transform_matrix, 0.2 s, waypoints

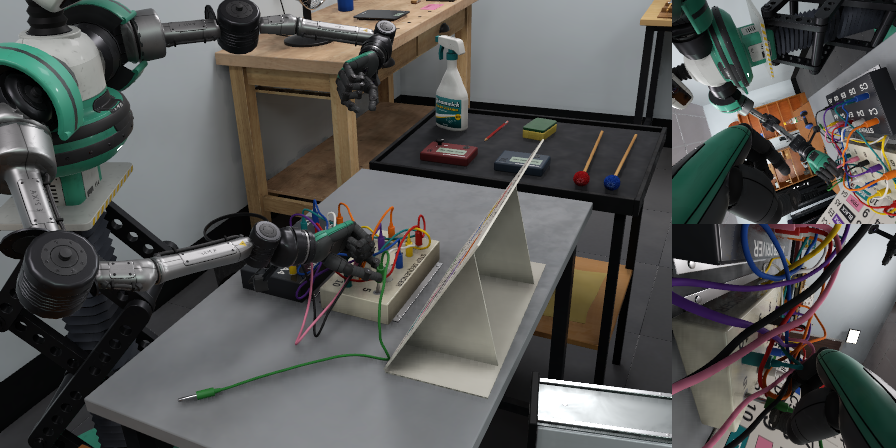R 575 -166 891, 84 -20 -50, 29 95 11, 2, tips 15 34 125, 16 58 125, 6 45 63, -10 43 56, -22 42 51. L 563 202 1074, 26 -86 -43, 95 30 -1, 8, tips 15 -30 124, 15 -63 125, 6 -43 74, -10 -40 66, -22 -39 59. Base. Camera 580 -1249 1550, -6 89 -46, 100 3 -7
right matrix: -0.456 0.288 0.842 0.575 0.236 0.952 -0.197 -0.166 -0.858 0.109 -0.502 0.891; gripper: 0.002; thumb: 0.015 0.034 0.125; index: 0.016 0.058 0.125; middle: 0.006 0.045 0.063; ring: -0.010 0.043 0.056; little: -0.022 0.042 0.051
left matrix: -0.139 0.955 0.264 0.563 0.409 0.298 -0.863 0.202 -0.902 -0.012 -0.431 1.074; gripper: 0.008; thumb: 0.015 -0.030 0.124; index: 0.015 -0.063 0.125; middle: 0.006 -0.043 0.074; ring: -0.010 -0.040 0.066; little: -0.022 -0.039 0.059
base: 0.000 0.000 0.000

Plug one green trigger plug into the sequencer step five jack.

right matrix: -0.458 0.288 0.841 0.573 0.239 0.951 -0.196 -0.164 -0.856 0.111 -0.505 0.889; gripper: 0.000; thumb: 0.017 0.051 0.120; index: 0.019 0.043 0.120; little: -0.021 0.042 0.051
left matrix: -0.142 0.953 0.268 0.562 0.403 0.303 -0.863 0.201 -0.904 -0.015 -0.427 1.075; gripper: 0.009; thumb: 0.015 -0.029 0.125; index: 0.015 -0.063 0.126; ring: -0.010 -0.041 0.064; little: -0.021 -0.040 0.059
base: 0.000 0.001 0.000
